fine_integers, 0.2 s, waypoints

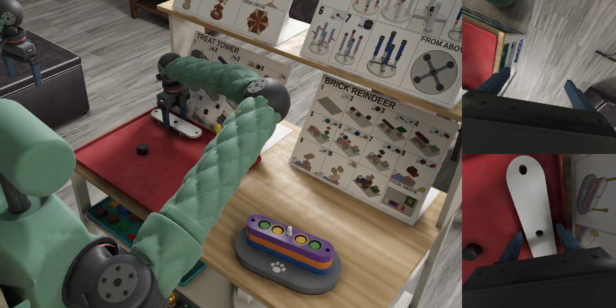R 795 187 36, 0 0 -100, 99 -16 0, 68. L 517 552 226, 0 0 -100, 0 100 0, 110. Camera -339 -710 989, 68 40 -61, 52 -86 1
79485,18696,3632,-23942,-20322,-95,6769,51655,55182,22645,-1,-31393,-13,11000

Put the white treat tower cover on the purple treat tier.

79545,18656,3670,-24028,-20218,-65,3968,51688,55185,22621,0,-31400,-26,11000
